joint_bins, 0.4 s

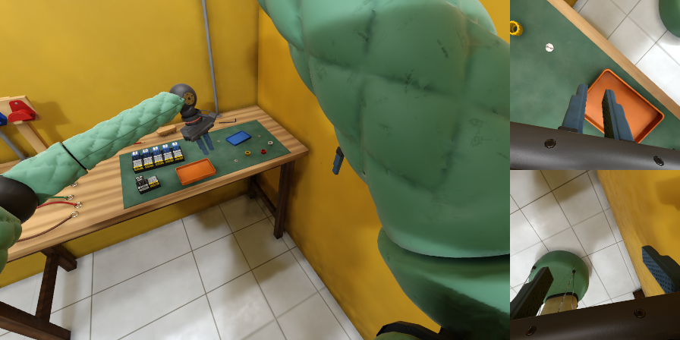R joints 131 -18 136 128 -110 -45 -86, 555 -459 156, 0 0 -100, 0 -100 0, 110. L joints 73 23 -72 85 86 -91 99, 837 -30 104, -13 -24 -96, -64 76 -11, 20. Torso joints 639. Camera 146 -22 602, 71 -20 -67, -27 -96 0

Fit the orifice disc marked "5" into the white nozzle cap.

128 128 128 128 128 128 128 255 113 111 138 108 124 160 206 47 128
